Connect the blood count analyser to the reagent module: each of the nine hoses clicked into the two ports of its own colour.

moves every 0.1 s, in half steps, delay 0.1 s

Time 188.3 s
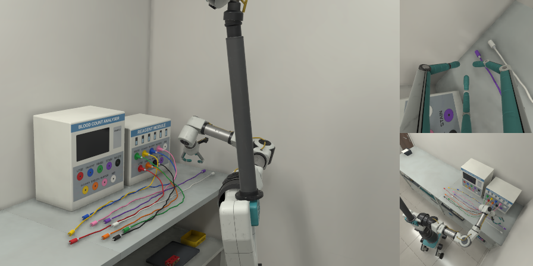C514 R504669800517560578488580441038t500474700i522513699m478513699e576629709

R522552522498544501500
R522550522500532500500
R518542517500520500500
R515528512
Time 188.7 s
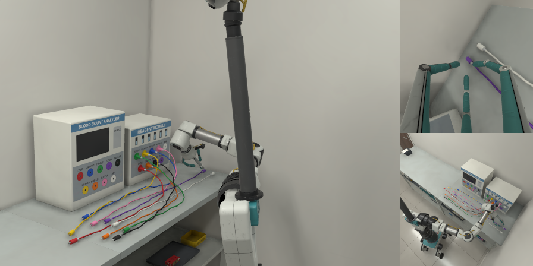C514 R509678804535561571472579445038t500474700i522513699m478513699e565634712

R509514506
R504504502
hold
hold
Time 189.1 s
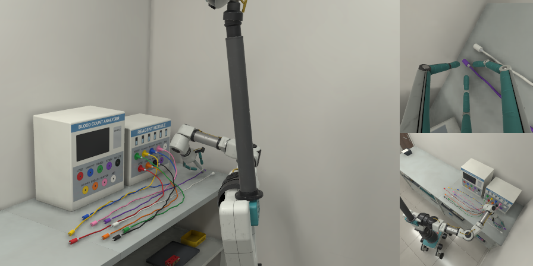C514 R511682805539561569470579446038t500474700i522513699m478513699e563635713

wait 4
R510510515t500506500i495497500m505497500
R520522530t500511500i491495500m509495500
R521530532t500504499i495497499m505497499
R514528522t500501500i499500500m501500500
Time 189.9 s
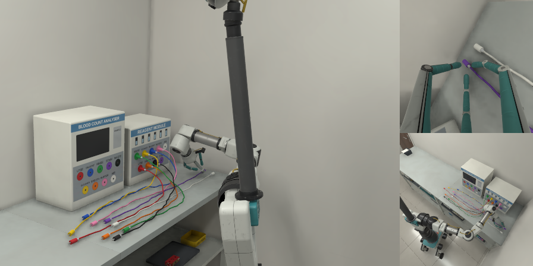C514 R512684807539561569470579446026t500481700i517510699m483510699e563635713

R508520509t500501500i501500500m499500500
R504514502t500506499i495497499m505497499
R505508504t500502500i499499500m501499500
R506504506t500501500i499499500m501499500
